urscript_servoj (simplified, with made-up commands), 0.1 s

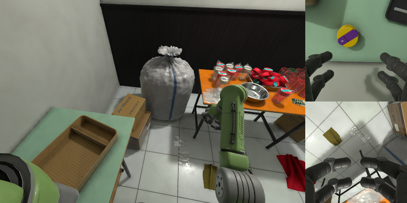R joints 6 -12 87 39 48 -130 -9, 556 -242 212, 18 -2 -98, 63 77 10, 13, tips 18 -15 131, 18 14 131, -18 14 130, -18 -15 131. L joints 89 31 35 43 42 -122 -48, 90 796 175, 0 17 -99, -100 1 0, 80, tips 19 48 146, 18 -48 146, -18 -49 147, -18 48 147. Torso joints 738. Base. Camera 116 15 804, 68 10 -73, 14 -99 0
right: servoj([0.1004, -0.2147, 1.5167, 0.6889, 0.8299, -2.2771, -0.1515])
right: rq_move(228)
right: set_thumb([0.018, -0.015, 0.131])
right: set_index([0.018, 0.014, 0.131])
right: set_middle([-0.018, 0.014, 0.130])
right: set_ring([-0.018, -0.015, 0.131])
left: servoj([1.5617, 0.5355, 0.6105, 0.7451, 0.7386, -2.1322, -0.8398])
left: rq_move(92)
left: set_thumb([0.019, 0.048, 0.146])
left: set_index([0.018, -0.048, 0.146])
left: set_middle([-0.018, -0.049, 0.147])
left: set_ring([-0.018, 0.048, 0.147])
set_torso([0.738])
set_base([0.000, 0.000, 0.0000])

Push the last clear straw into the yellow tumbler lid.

right: servoj([0.0985, -0.2271, 1.5262, 0.6962, 0.8306, -2.2804, -0.1480])
right: set_index([0.018, 0.015, 0.131])
left: servoj([1.5663, 0.5399, 0.6062, 0.7421, 0.7404, -2.1288, -0.8454])
left: rq_move(93)
left: set_index([0.018, -0.049, 0.146])
left: set_middle([-0.018, -0.049, 0.146])
set_base([0.013, -0.001, -0.0100])
